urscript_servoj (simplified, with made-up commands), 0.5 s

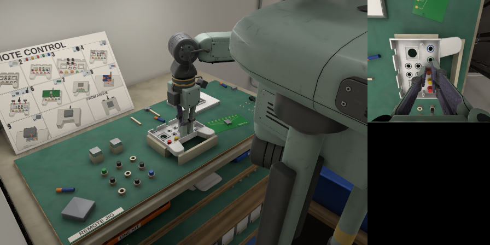R joints 63 104 -72 134 -67 92 155, 546 43 64, 0 0 -100, -99 -15 0, 11. Torso joints 582. Base. Camera -83 432 551, 72 -44 -53, -53 -85 -1
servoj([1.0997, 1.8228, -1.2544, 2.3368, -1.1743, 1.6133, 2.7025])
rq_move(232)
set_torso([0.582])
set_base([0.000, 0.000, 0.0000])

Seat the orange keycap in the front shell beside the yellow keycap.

servoj([1.1009, 1.8270, -1.2451, 2.3327, -1.1653, 1.6176, 2.7003])
rq_move(199)
